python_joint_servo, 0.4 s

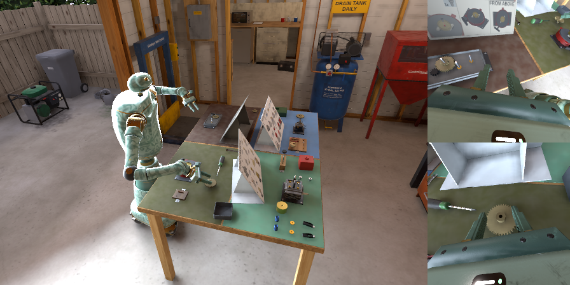R joints -4 56 6 106 -142 44 -4, 518 -461 55, 82 7 -57, 9 -100 0, 55. L joints -33 71 34 126 -92 52 -48, 418 328 155, 55 -60 -58, -73 -68 0, 38. Torso joints 332. Base. Camera 568 -1669 1150, -1 83 -56, 100 -3 -5
right.servo_j([-0.072, 0.976, 0.105, 1.851, -2.477, 0.766, -0.062])
right.gripper.move(0.055)
left.servo_j([-0.570, 1.235, 0.601, 2.194, -1.598, 0.899, -0.846])
left.gripper.move(0.038)
torso.move(0.332)
base.move(0.000, 0.000, 0.000)

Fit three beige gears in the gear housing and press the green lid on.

right.servo_j([-0.067, 0.961, 0.092, 1.835, -2.480, 0.749, -0.070])
left.servo_j([-0.570, 1.235, 0.600, 2.193, -1.597, 0.899, -0.846])
